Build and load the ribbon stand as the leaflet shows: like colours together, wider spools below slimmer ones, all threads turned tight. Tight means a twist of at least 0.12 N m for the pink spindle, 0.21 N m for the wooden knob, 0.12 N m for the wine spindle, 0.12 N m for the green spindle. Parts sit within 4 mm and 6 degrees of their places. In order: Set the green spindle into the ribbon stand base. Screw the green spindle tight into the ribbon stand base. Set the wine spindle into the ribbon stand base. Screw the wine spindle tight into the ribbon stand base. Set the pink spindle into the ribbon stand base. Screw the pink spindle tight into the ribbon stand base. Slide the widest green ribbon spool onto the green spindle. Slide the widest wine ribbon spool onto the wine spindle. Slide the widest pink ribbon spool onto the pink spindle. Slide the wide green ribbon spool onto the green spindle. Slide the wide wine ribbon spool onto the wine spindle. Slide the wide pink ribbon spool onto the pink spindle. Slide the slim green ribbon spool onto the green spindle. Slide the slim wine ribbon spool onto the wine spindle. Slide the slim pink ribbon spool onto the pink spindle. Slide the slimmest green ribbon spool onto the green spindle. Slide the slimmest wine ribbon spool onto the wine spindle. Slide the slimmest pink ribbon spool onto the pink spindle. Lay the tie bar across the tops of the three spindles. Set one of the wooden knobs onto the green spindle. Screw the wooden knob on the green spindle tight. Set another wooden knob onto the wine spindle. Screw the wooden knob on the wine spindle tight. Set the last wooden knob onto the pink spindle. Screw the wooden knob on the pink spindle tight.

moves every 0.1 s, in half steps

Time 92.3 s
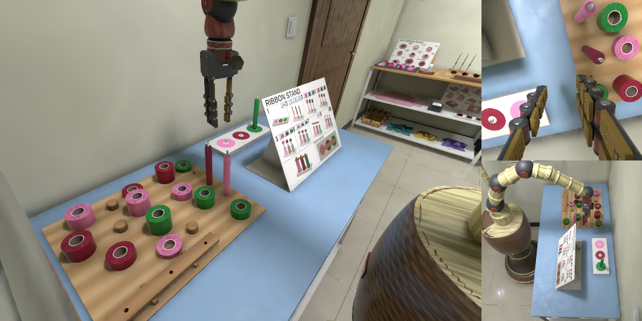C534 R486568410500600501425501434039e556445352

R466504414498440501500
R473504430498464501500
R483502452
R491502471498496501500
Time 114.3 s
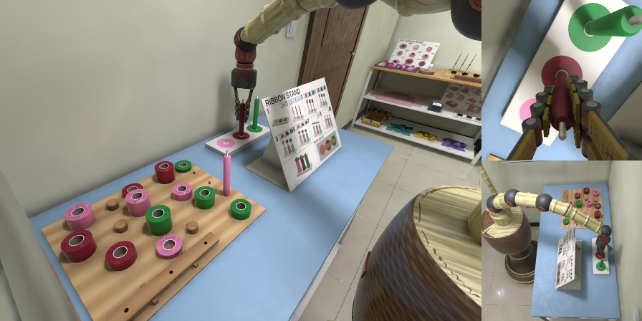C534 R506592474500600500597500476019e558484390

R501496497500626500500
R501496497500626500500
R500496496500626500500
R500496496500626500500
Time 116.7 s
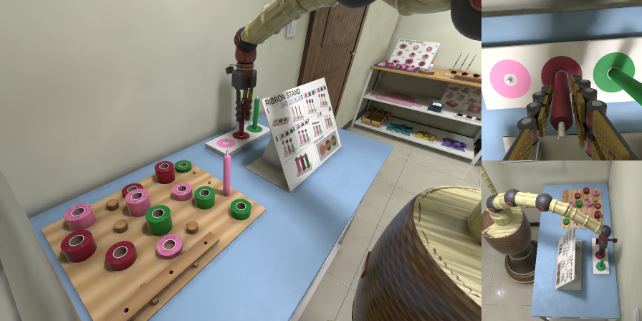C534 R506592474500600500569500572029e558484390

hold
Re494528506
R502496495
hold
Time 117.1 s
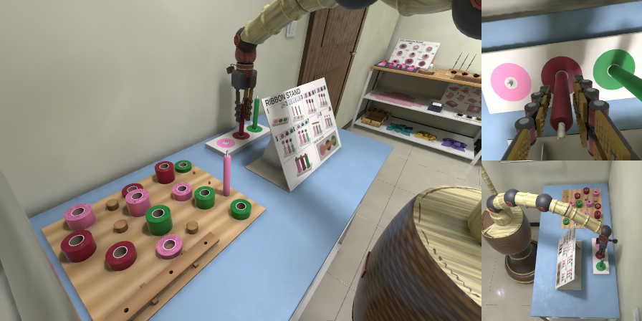C534 R506592474500600500571500570030e558484390

hold
hold
R501496497500450500500
R501496497500400500500
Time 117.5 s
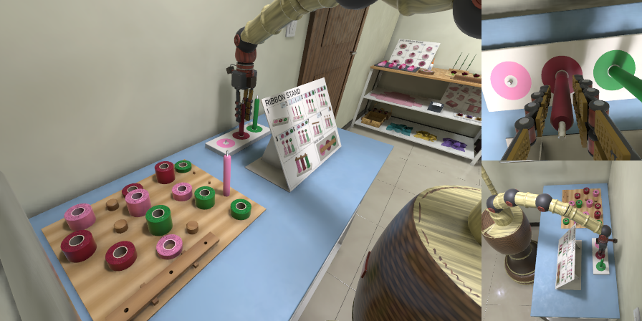C534 R506592474500600500562500578030e558484390

R501496497500376500500
R503496496500374500500
R503496496500374500500
R503496496500374500500
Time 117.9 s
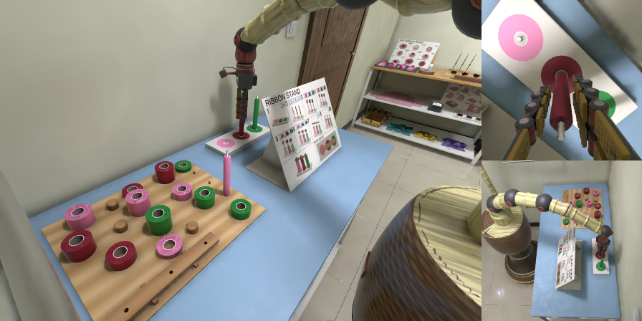C534 R506592474500600500479500598030e558484390

R501496497500374500500
R501496497500374500500
R500496496500374500500
R500496496500374500500
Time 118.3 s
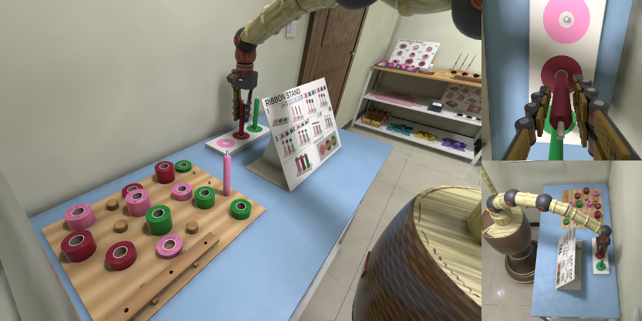C534 R506592474500600500411500545030e558484390

R501494497500374500500
R503496496500374500500
R503496496500372500500
R503496496500372500500
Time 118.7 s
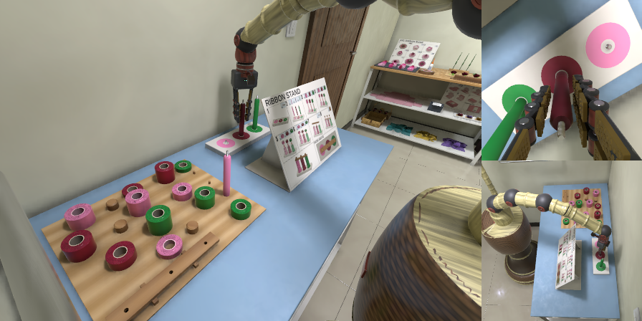C534 R506592474500600500409500458030e558484390

R501494497500374500500
R501496497500374500500
R501496497500374500500
R501496497500374500500
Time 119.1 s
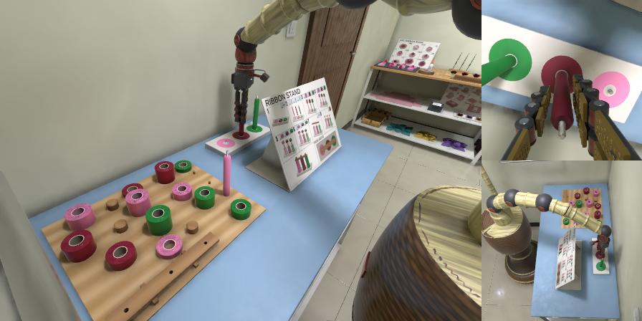C534 R506592474500600500476500403030e558484390

R501496497500374500500
R500496496500374500500
R500496496500374500500
R501494497500374500500
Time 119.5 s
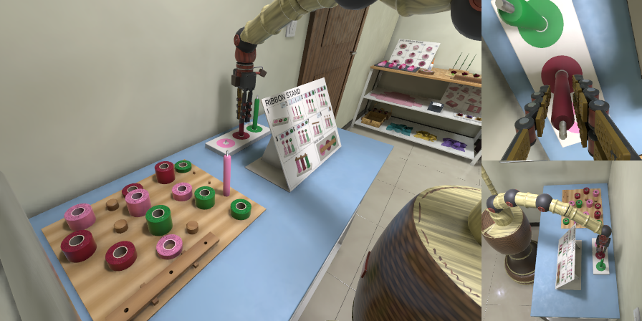C534 R506592474500600500560500420030e558484390

R503496496500374500500
R503496496501374502483
R502496495501374502500
R501494497500382500500
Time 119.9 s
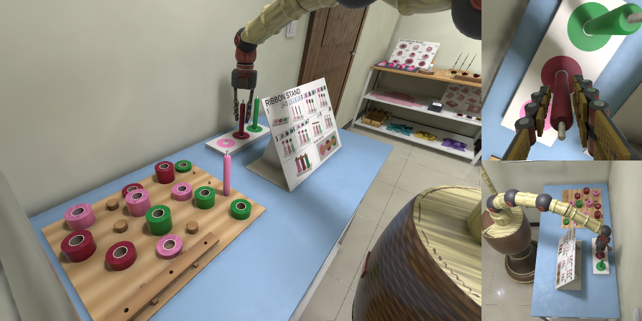C534 R506592474500600500600500497030e558484390

R501496497500422500500
R501496497500468500500
hold
hold
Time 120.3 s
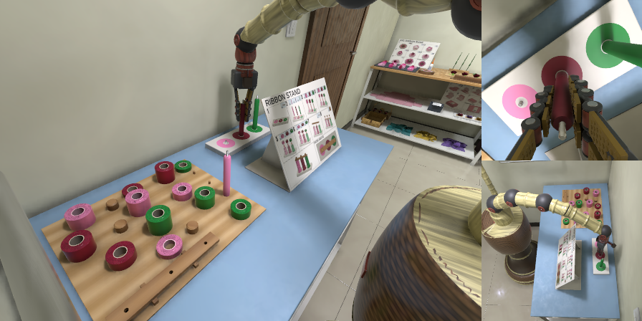C534 R506592474500600500595500531019e558484390

hold
R503496496500500500490
hold
hold
R501496497500550500500
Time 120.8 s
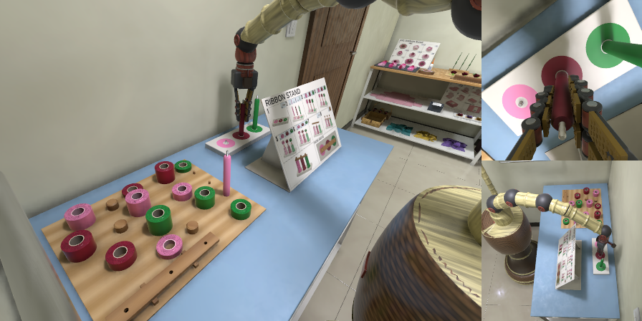C534 R506592474500600500596500529019e558484390

R501496497500600500500
R501496497500626500500
R503496496500626500500
R500496496500626500500
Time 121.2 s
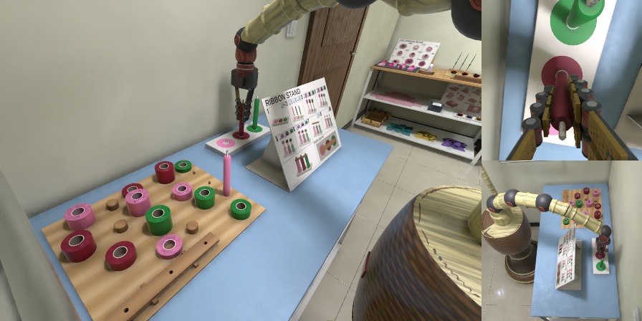C534 R506592474500600500584500446019e558484390

R500496496500626500500
R500496496500626500500
R500496496500626500500
R500496496500626500500
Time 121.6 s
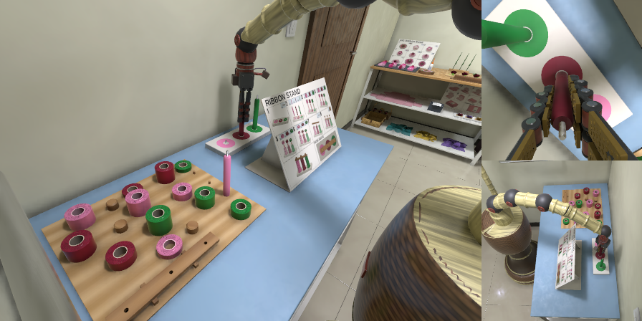C534 R506592474500600500510500401019e558484390

R501496497500626500500
R501496497500628500500
R501496497500628500500
R501496497500626500500
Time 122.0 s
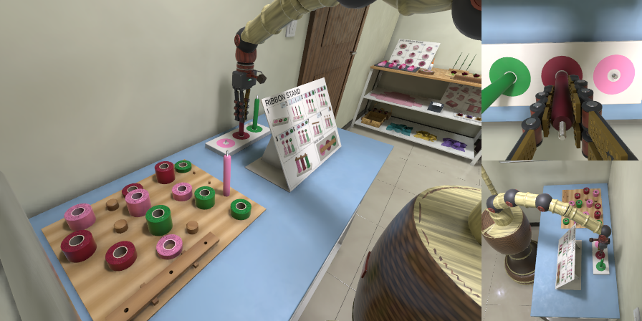C534 R506592474500600500429500430019e558484390

R501496497500626500500
R501496497500626500500
R499496498500626500500
R499496498500626500500
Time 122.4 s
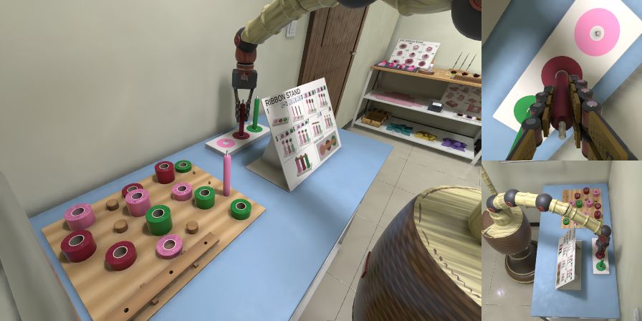C534 R506592474500600500401500511019e558484390

R501496497500628500500
R501496497500628500500
R501496497500626500500
R501496497500626500500
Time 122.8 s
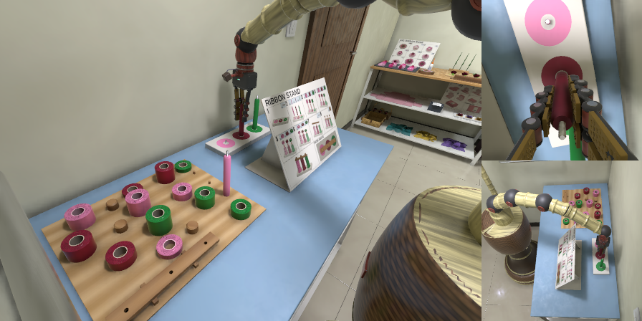C534 R506592474500600500447500585019e558484390

R501498497499626498500
R501498497499626498500
R501498497500626500511
R501498497500626500500
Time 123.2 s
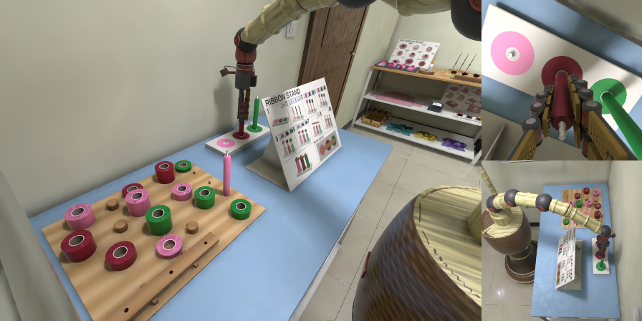C534 R506592474500600500532500595019e558484390

R501498497500618500500
R501496497499578498500
R503496496500532500500
Re497526504
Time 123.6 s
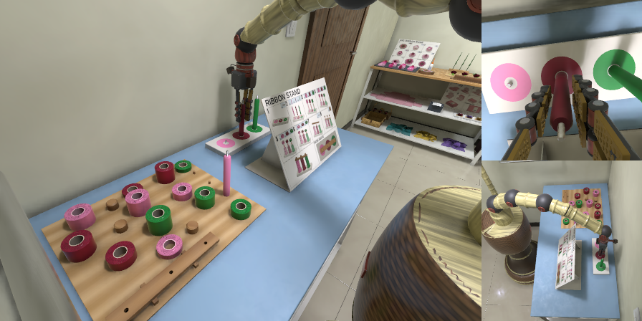C534 R506593474500600500571500570030e558484390

R502496495500500500500
hold
R501496497
hold
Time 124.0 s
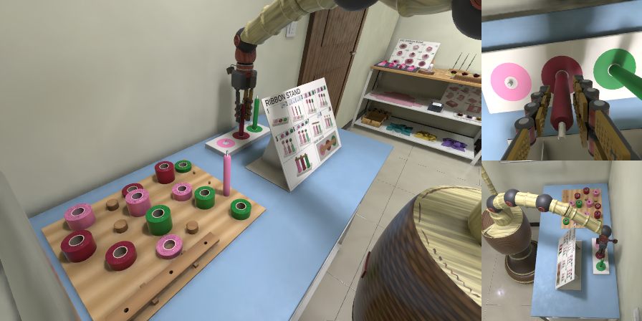C534 R506593474500600500571500570030e558485390

hold
hold
R500494496500450500500
R500494496500400500500
R501496497500376500500
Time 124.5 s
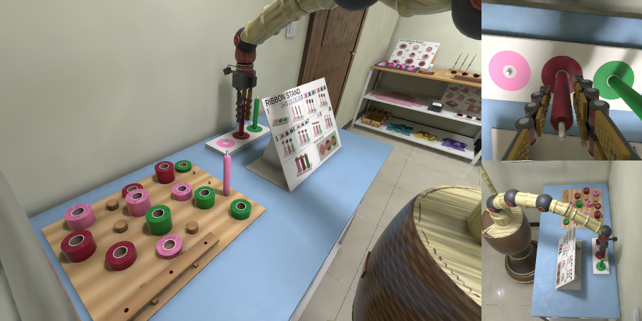C534 R506592474500600500544500590030e558485390

R503496496501374502500
R503496496501374502500
R503494496500374500500
R501496497500374500500
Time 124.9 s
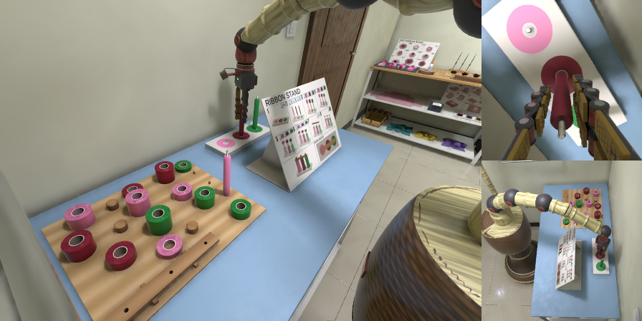C534 R506592474500600500458500591030e558484390

R501498497500372500500
R501496497500372500500
R501496497500374500500
R500494496500374500500
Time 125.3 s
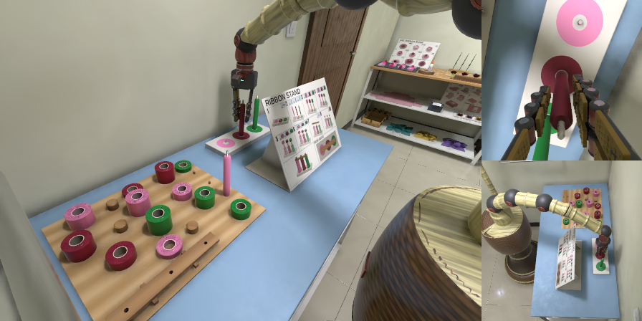C534 R506592474500600500403500524030e558485390

R502496495500374500500
R501496497500374500500
R501496497500374500500
R501496497500374500500
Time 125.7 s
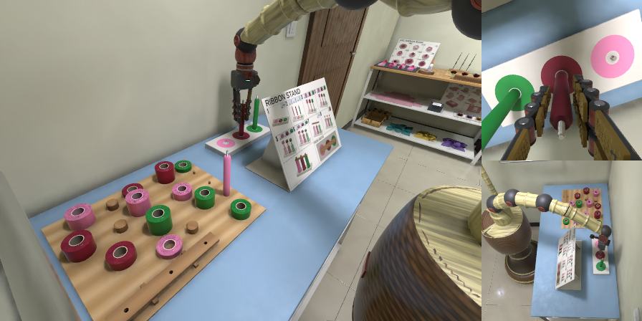C534 R506593474500600500421500439030e558485390

R503496496500374500500
R503496496500374500500
R501496497500374500500
R501496497500374500500
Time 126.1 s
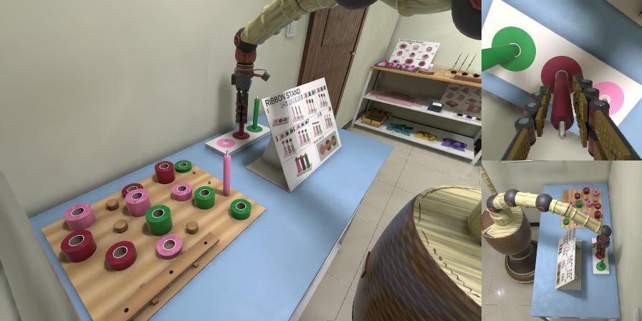C534 R506592474500600500497500400030e558484390

R500496496500374500500
R500496496500374500500
R501494497500372500500
R503496496500372500500
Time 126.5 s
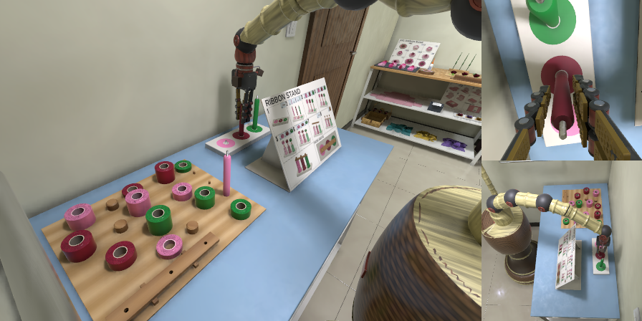C534 R506593474500600500576500436030e558485390

R501496497499374503482
R501496497498374501500
R501496497500382500500
R503496496500424500500
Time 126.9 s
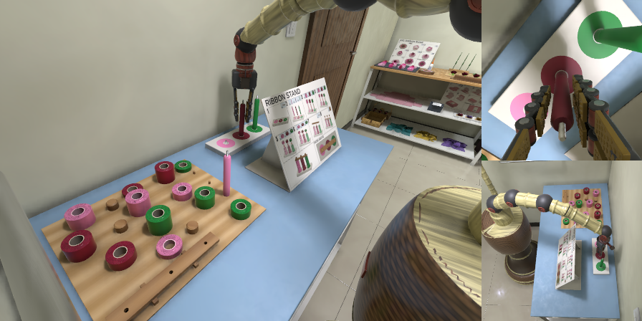C534 R506593474500600499598500518027e558485390

R502496495501470502500
hold
hold
R501494497500500500500
